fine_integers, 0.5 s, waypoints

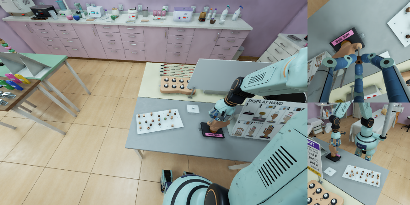R 378 -133 206, -1 0 -100, 88 48 0, 12, tips 0 -13 146, 12 7 146, -13 8 146. Base. Camera 45 216 763, 59 5 -81, 9 -100 0
37765,-13332,20625,-15949,-27009,40,1248,0,-1347,14578,1183,713,14565,-1335,774,14569,0,0,0

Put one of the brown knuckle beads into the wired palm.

37642,-13273,19607,-15985,-26996,103,0,0,-673,14272,303,342,14150,-336,172,14056,-5,13,0
